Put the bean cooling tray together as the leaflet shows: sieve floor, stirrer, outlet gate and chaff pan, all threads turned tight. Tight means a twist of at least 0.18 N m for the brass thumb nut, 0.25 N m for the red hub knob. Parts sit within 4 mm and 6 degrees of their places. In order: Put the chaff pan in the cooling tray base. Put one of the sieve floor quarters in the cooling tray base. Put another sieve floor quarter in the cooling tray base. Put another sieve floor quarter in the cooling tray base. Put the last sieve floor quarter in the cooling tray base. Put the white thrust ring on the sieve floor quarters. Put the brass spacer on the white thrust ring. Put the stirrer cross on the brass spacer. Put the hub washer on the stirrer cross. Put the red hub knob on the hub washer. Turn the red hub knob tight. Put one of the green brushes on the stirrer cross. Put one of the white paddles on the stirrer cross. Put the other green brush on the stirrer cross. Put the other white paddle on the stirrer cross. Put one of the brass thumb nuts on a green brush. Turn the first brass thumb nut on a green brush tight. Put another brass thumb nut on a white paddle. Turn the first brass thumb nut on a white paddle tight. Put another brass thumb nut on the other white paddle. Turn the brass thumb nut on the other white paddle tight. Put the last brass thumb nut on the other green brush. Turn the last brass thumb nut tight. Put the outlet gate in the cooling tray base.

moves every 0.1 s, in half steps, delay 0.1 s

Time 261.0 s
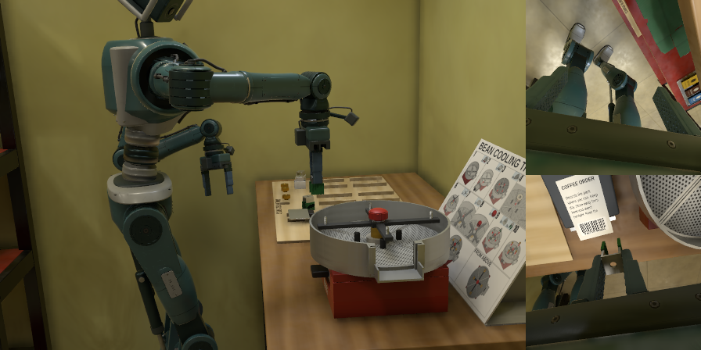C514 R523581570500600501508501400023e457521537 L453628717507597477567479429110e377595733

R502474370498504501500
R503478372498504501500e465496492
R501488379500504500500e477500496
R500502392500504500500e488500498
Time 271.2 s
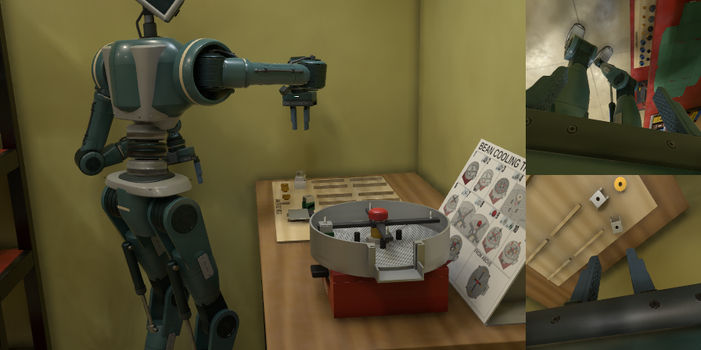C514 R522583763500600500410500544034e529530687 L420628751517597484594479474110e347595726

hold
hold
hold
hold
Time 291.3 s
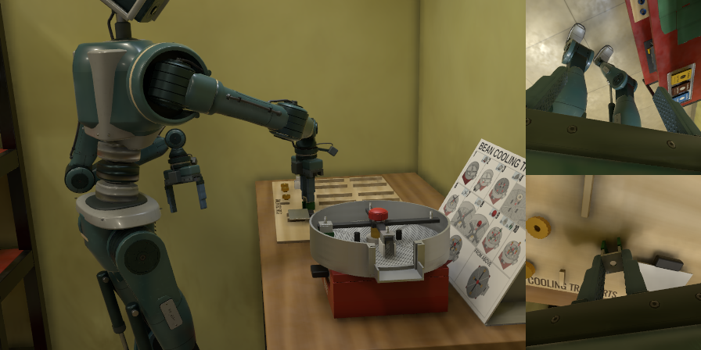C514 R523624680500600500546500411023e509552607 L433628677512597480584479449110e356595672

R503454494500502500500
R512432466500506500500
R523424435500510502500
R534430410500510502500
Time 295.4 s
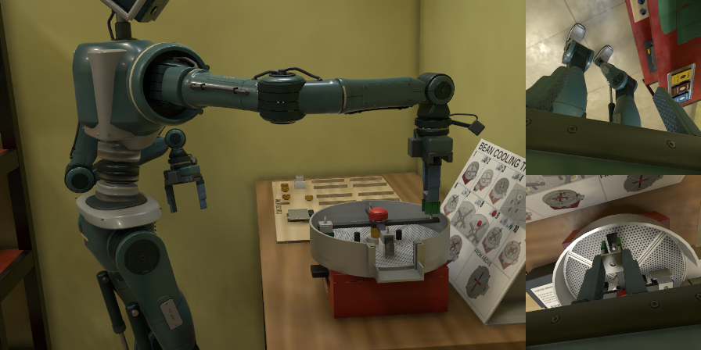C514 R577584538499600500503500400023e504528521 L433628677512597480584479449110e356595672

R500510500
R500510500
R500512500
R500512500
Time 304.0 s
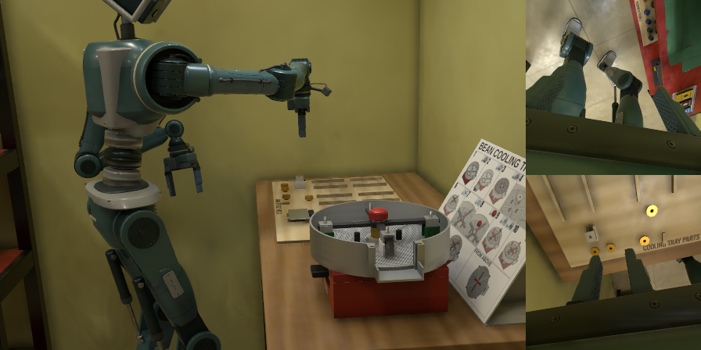C514 R522583732500600500501500400031e505533659 L425628728512597480584479449110e347595723

B510526500
B509522500
B507517500
B505512500
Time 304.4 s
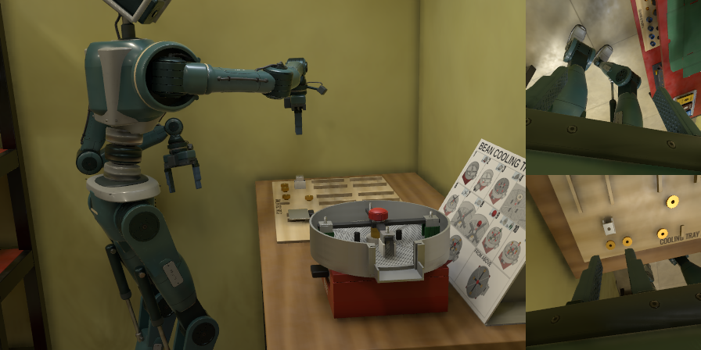C514 R520583743500600500500500400031e503533669 L423628739512597480584479449110e346595733

B503507500
hold
hold
hold
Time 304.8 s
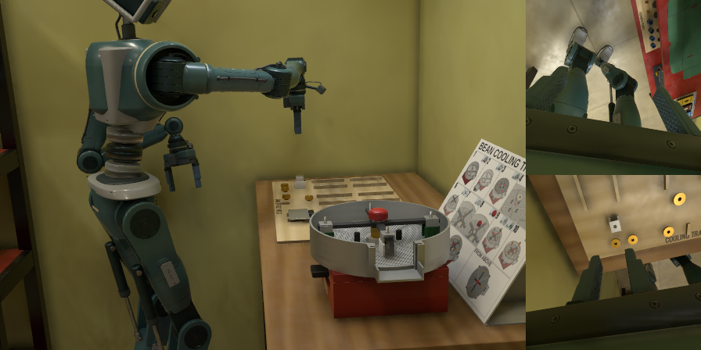C514 R520583744500600500501500400031e503533671 L423628740512597480584479449110e345595735

hold
hold
R500522500
R500548500
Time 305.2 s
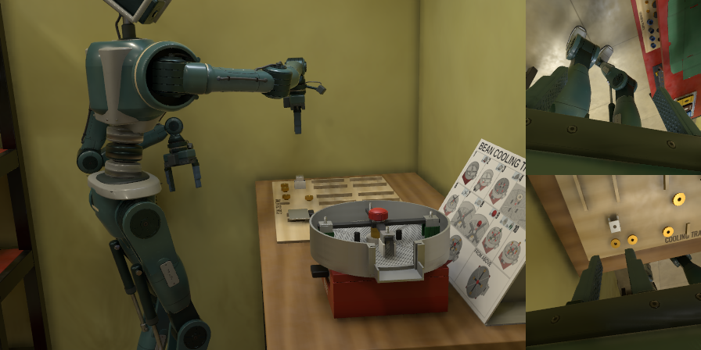C514 R520584744500600500501500400031e503534671 L423628740512597480584479449110e345595735

R500572500
R500584498
R500592498
R500590498
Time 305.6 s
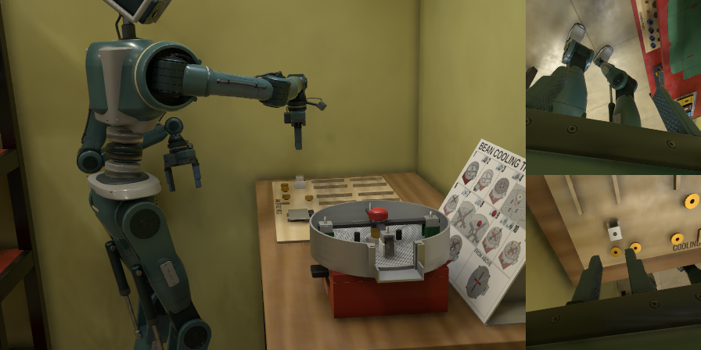C514 R520601744499600500500500400031e501542671 L423628740512597480584479449110e345595735

R500576500
R500558500
R500532500
R500512498
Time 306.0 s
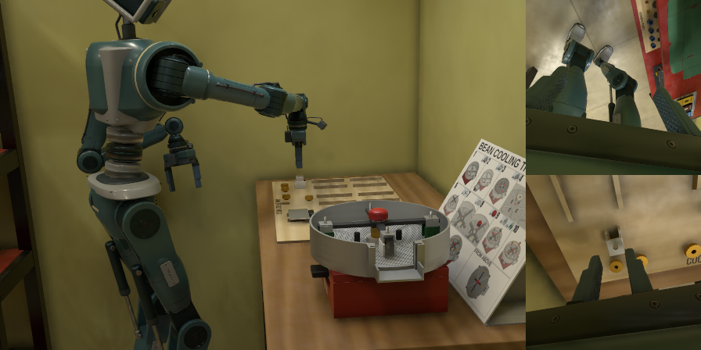C514 R520614744499600500500500400031e498547673 L423628740512597480584479449110e345595735

hold
hold
R502520498500498500500
R502540498
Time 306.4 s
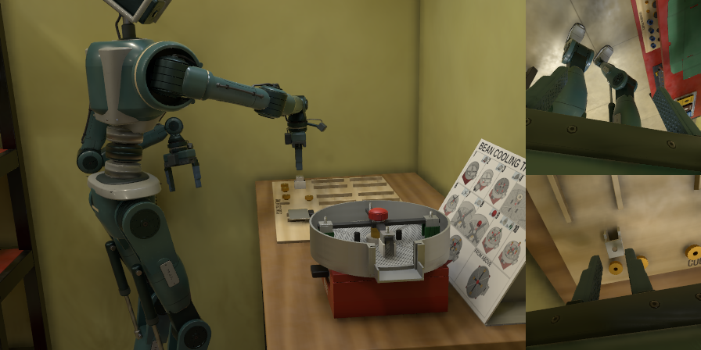C514 R520617744499600500501500400031e498548673 L423628740512597480584479449110e345595735

R500550498
R500544500
R498528500
hold
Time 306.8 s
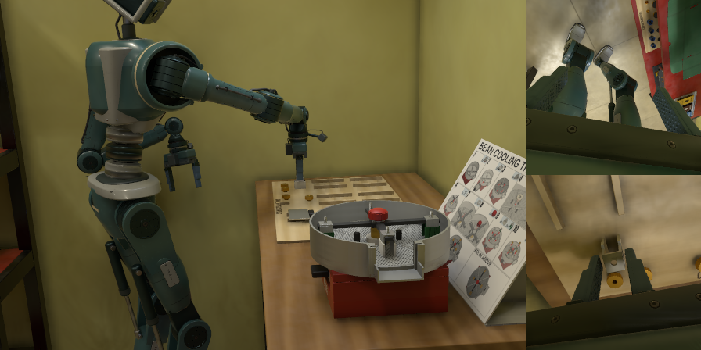C514 R520624744499600500501500400031e496552675 L423628740512597480584479449110e345595735

R500500500
R502500500500500500480
hold
hold
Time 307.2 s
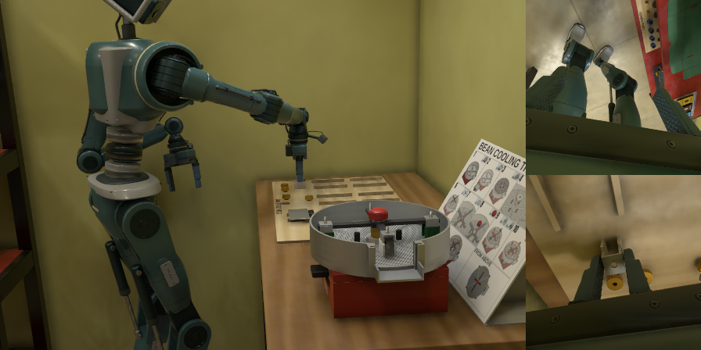C514 R520624744499600500501500400023e495552675 L423628740512597480584479449110e345595735

R498498500
hold
hold
hold
R502478498500496500500
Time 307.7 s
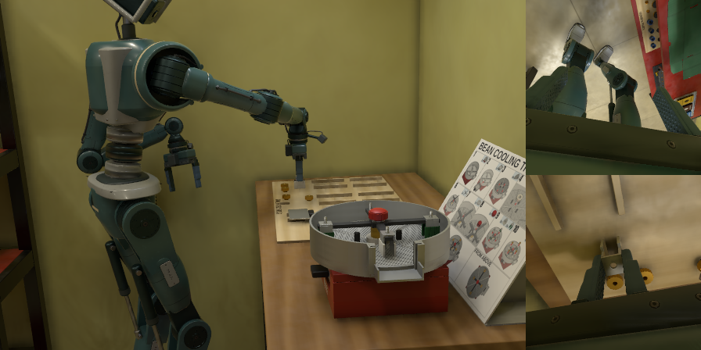C514 R520624744499600500501500400023e496552674 L423628740512597480584479449110e345595735

R503454490500492500500
R507436457500482500500
R511434420500472500500
R518446389500468502500
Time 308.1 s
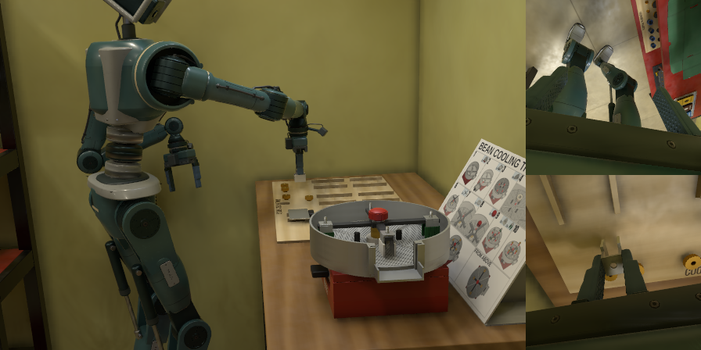C514 R521614738500600500511500401023e504547662 L423628740512597480584479449110e345595735

R518460377498468502500
R520470371498470502500
R520474369498470502500
R519474367498470502500
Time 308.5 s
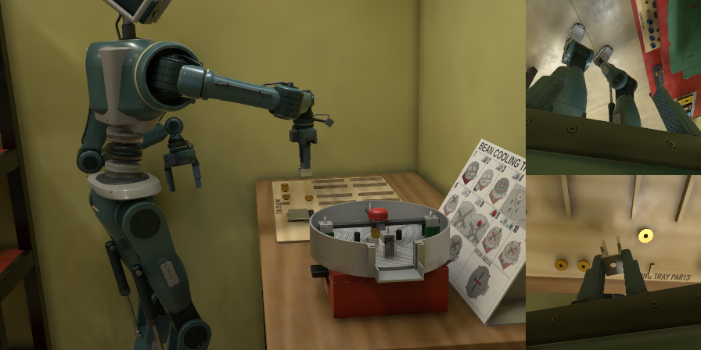C514 R525606712500600501533501406023e510543635 L423628740512597480584479449110e345595735

R518476369498470502500
R520474369500470500500
R520474369500470500500
R520474371498470502500
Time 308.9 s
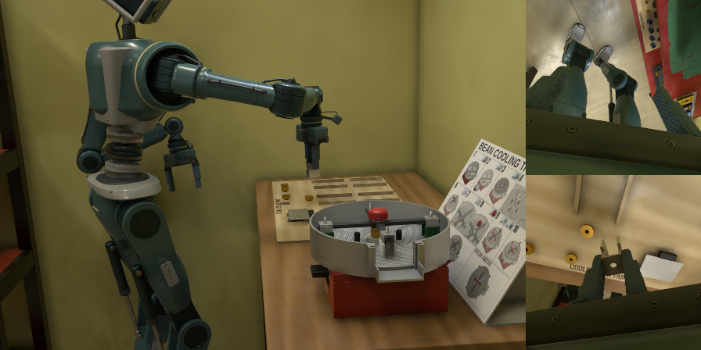C514 R530600681500600501555501416023e507538609 L423628740512597480584479449110e345595735

R520476371498470502500
R520476371498470500500
R520474369500470500500
R520474371500470502500
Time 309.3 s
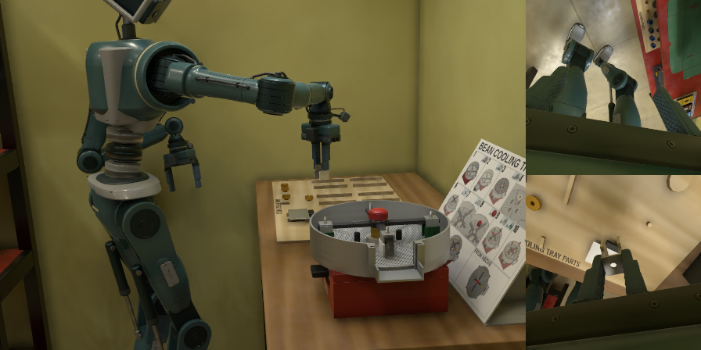C514 R534595658500600500570500429023e497532589 L423628740512597480584479449110e345595735

R520474371498470502500
R520474373498470500500
R520474373500470500500
R520474371500470500500
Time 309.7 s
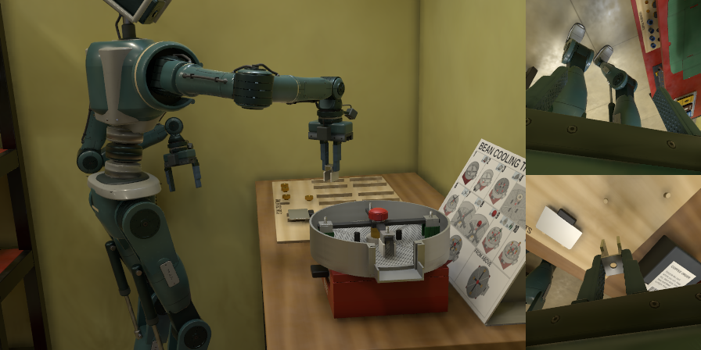C514 R538590631499600500584500446023e485526575 L423628740512597480584479449110e345595735

R518474371498470500500
R518474371498470500500
R520474371500470500500
R520474371500470500500
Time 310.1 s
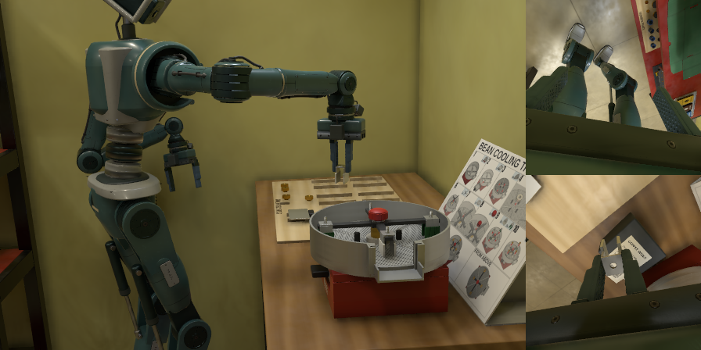C514 R543584600499600500595500467023e475522568 L423628740512597480584479449110e345595735

R520474373498470500500
R518476373498470500500
R518478373498470500500
R519488381500472500500
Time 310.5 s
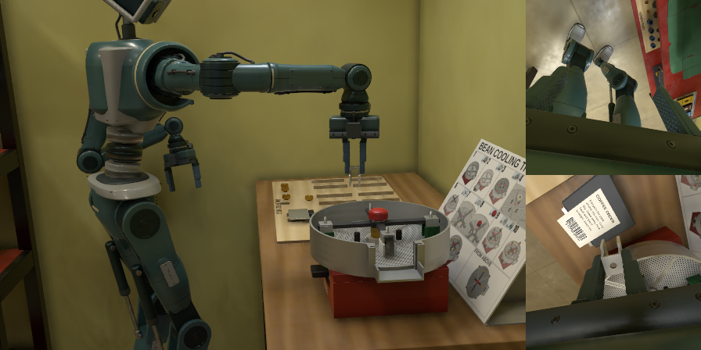C514 R546579576499600500599500486023e472520567 L423628740512597480584479449110e345595735

R516504396500474500500
R512524428498482500500
R506536461498490500500
R502528486
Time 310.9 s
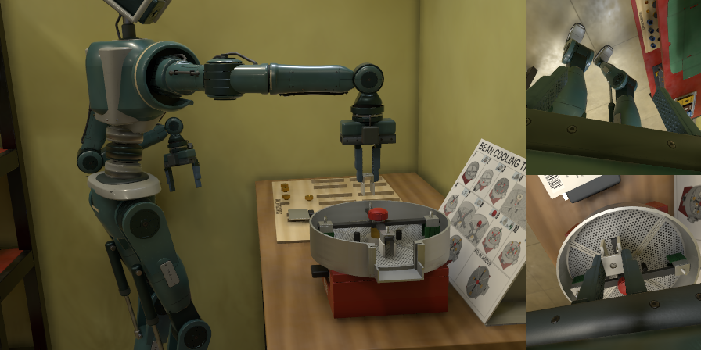C514 R549582556499600500600501502023e476522569 L423628740512597480584479449110e345595735

R502512496
hold
hold
hold
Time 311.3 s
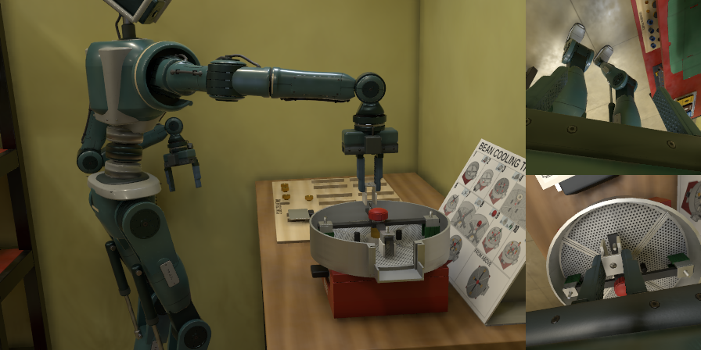C514 R550584556499600499600501502023e476522569 L423628740512597480584479449110e345595735

R502504502500498500500
R502506502502498500500
R502510502502498500500
R502510500
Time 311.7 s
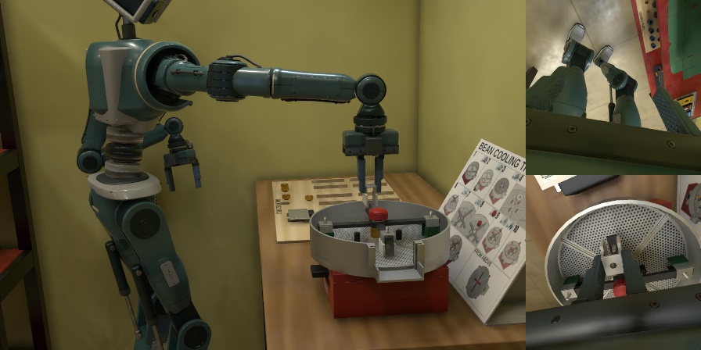C514 R550585556500600500600500503023e476522569 L423628740512597480584479449110e345595735

R500512500
R500512500
R500510500
R500510500
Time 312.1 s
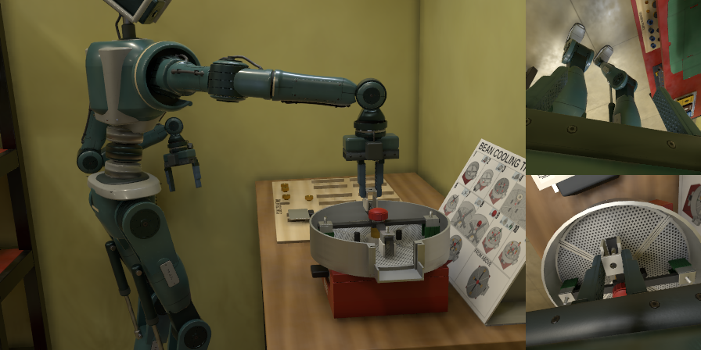C514 R550587556500600500600500503023e477523569 L423628740512597480584479449110e345595735

R498510500
R500512500
R500512500
R500512500
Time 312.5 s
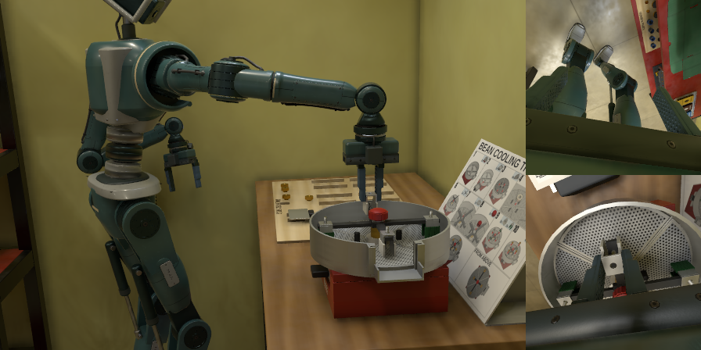C514 R550590556500600500600500503023e477523570 L423628740512597480584479449110e345595735

R500510500
R500510500
R500510500
R500510500
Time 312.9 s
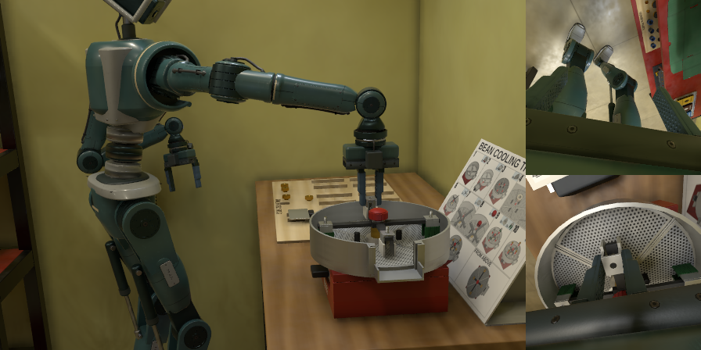C514 R550592556500600500600500503023e477523570 L423628740512597480584479449110e345595735

R500510500
R500512500
R500512500
R500512500
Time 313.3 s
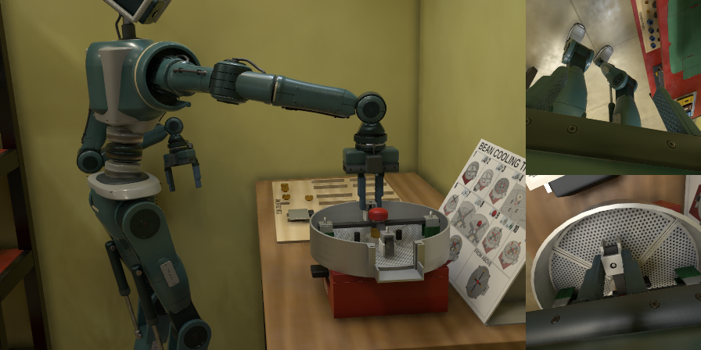C514 R550595556499600500600501503023e478524570 L423628740512597480584479449110e345595735

R500510500
R500510500
R500510500
R500512500
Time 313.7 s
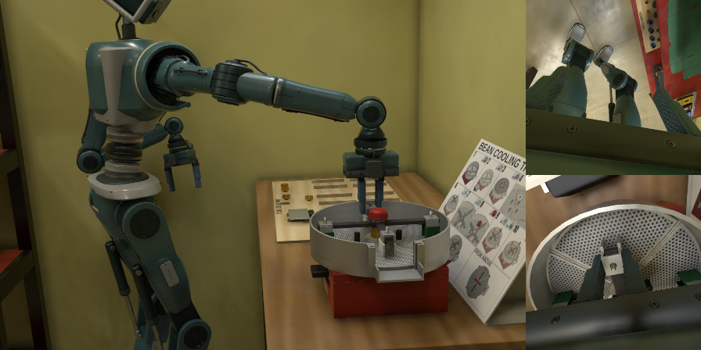C514 R550597556499600500600501503023e478524570 L423628740512597480584479449110e345595735

R500512500
R500510500
R500500500
hold
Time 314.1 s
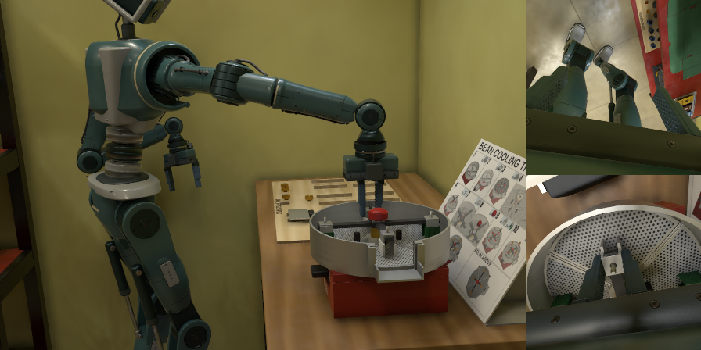C514 R550598556500600500600500503023e479525571 L423628740512597480584479449110e345595735

hold
hold
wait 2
R500500500500500500510
R500500500500500500508
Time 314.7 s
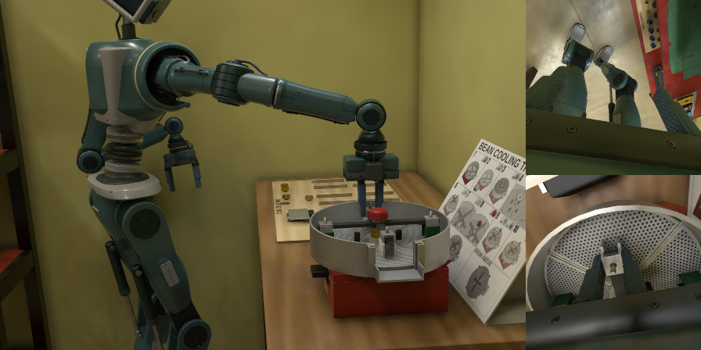C514 R550598556500600500600500503028e479525570 L423628740512597480584479449110e345595735

hold
hold
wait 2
R500478500
R498454504
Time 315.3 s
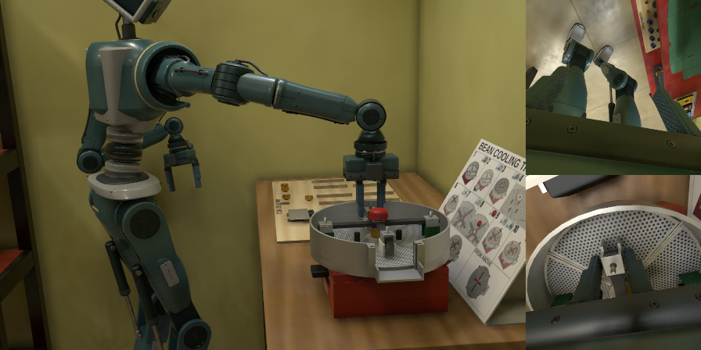C514 R550597556499600500600501503031e478524570 L423628740512597480584479449110e345595735

R492440533500496500500
R485442566500494500500
R479464597500492500500
R473492616500492500500
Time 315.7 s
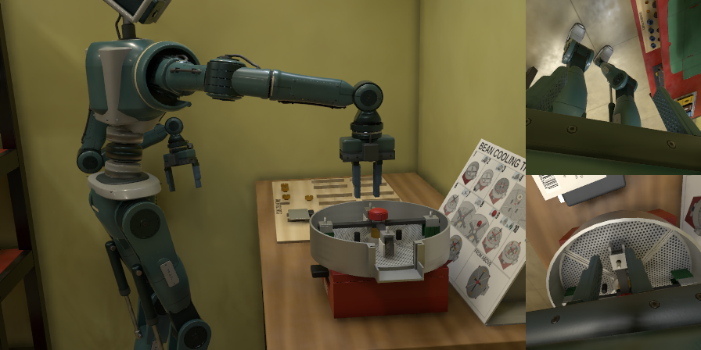C514 R548586565500600500600500506031e473520567 L423628740512597480584479449110e345595735

R472512626500492500500
R472518628502494500500
R470518626502494502500
R470518626502494502500
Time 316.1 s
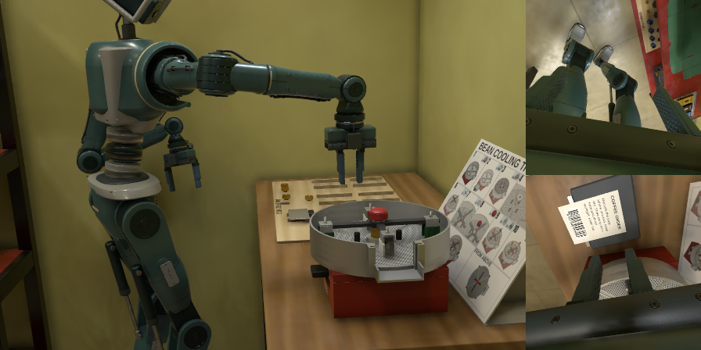C514 R542587591500600500599500511031e472519567 L423628740512597480584479449110e345595735

R470518626500494500500
R472518628500494500503
R472518626502492500500
R472516626502492500500
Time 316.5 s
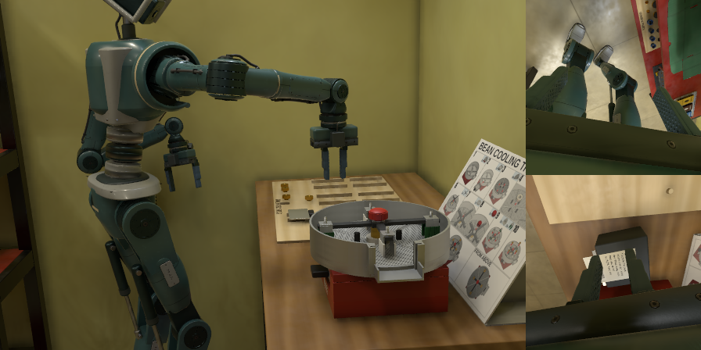C514 R535591618500600500599500516034e480524571 L423628740512597480584479449110e345595735

R470516626500494500500
R470518628500494500500e561538556
R470518626500494500500e562536566
R472516624502492500500e561532574
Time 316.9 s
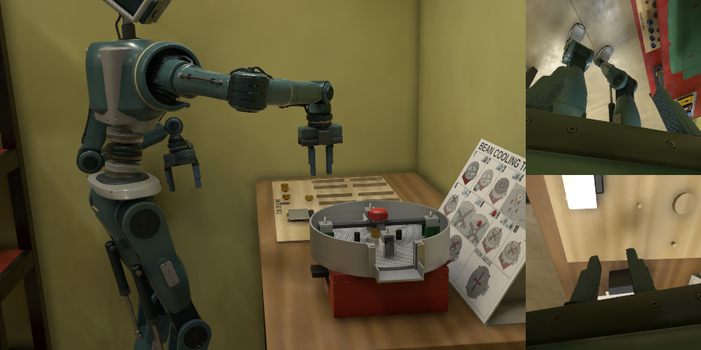C514 R528595648500600500598500521034e492532582 L423627740512597480584479449110e345595735

R470516624502492502500e557538582
R472516626500494500500e554538591
R470516626500494500500
R472516626500494500500
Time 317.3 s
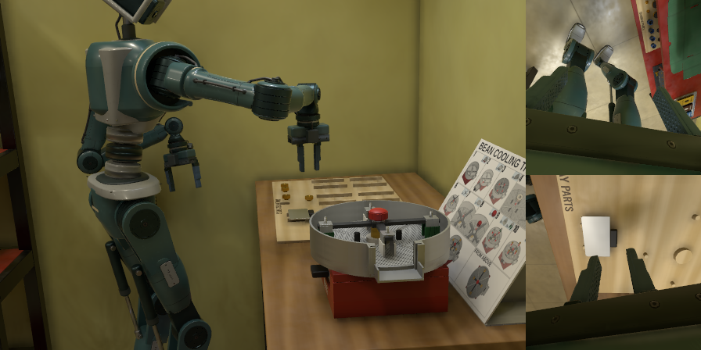C514 R522598671500600500597500526034e503540601 L423628740512597480584479449110e345596735

R470518624502492500500
R470518626502492500500
R472516624500494500500
R472516626500494500500
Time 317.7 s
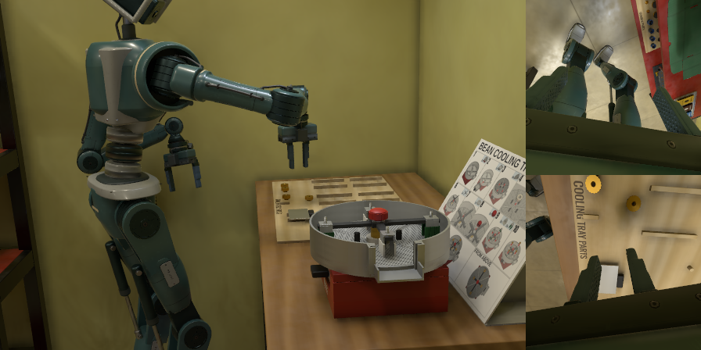C514 R516602697499600500595501531034e509546626 L423627740512597480584479449110e345596735

R472516624502494498500
R471520620502492498503
R474528610
R478540593502494500500
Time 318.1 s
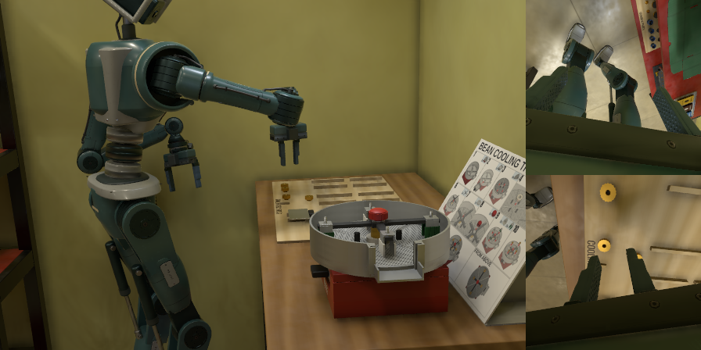C514 R510605723500600500594500535037e507549651 L423627740512597480584479449110e345596735

R486546558
R493546529
R499532508
hold
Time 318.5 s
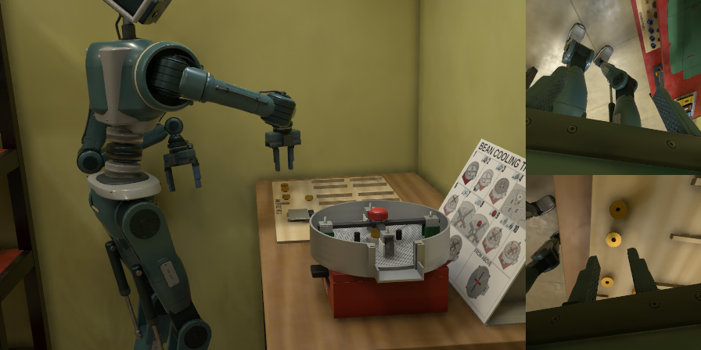C514 R507615734500600500593500537037e503553659 L423628740512597480584479449110e345596735

R502502500500500500500
R502500500
hold
R500502500
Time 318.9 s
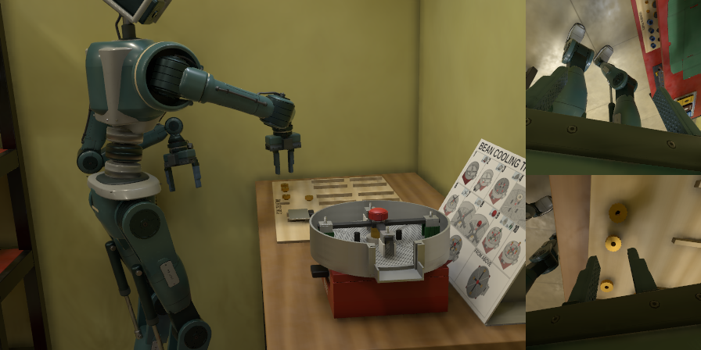C514 R507615734500600500593500537037e503553659 L423628740512597480584479449110e345596735

R500520500
R500540498
R498550498
R500550500
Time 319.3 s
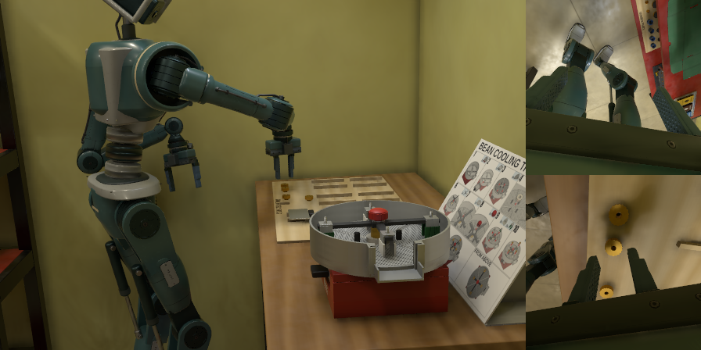C514 R507622734500600500593500537037e501555660 L423628740512597480584479449110e345596735

R500548500
R500540500
R500522500
R500508500
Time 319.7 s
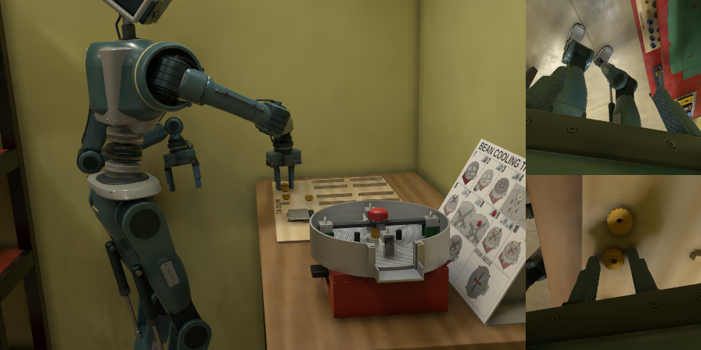C514 R507630734500600500593500537037e499559661 L423628740512597480584479449110e345596735

hold
R500500498500500500477
hold
R500500500
hold
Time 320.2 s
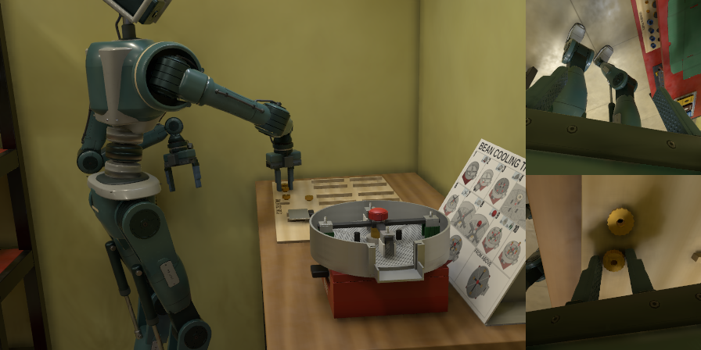C514 R507630734500600500593500537026e499559661 L423628740512597480584479449110e345596735

hold
hold
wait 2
R500478498
R501454492500498500500
